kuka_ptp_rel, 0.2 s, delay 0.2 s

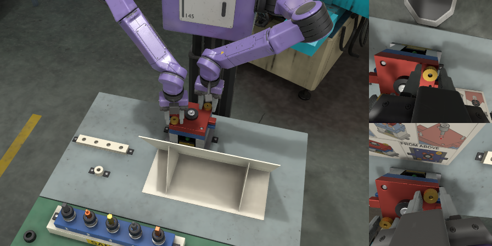R joints 121 6 41 104 -46 -52 66, 435 -35 955, 0 0 -100, 32 -95 0, 38. L joints 115 22 50 126 -70 -62 -69, 338 65 952, 0 0 -100, 1 100 0, 38. Torso joints 846. Base. Camera 1270 226 1975, -62 -17 -77, -26 97 0

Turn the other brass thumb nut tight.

R: PTP_REL {A1 -3.69, A2 3.02, A3 3.80, A4 -0.29, A5 -3.50, A6 -4.78, A7 -19.99}
L: PTP_REL {A1 2.48, A2 -2.45, A3 -2.14, A4 -0.03, A5 0.93, A6 3.59, A7 21.64}
SET_torso({t1 0.8})
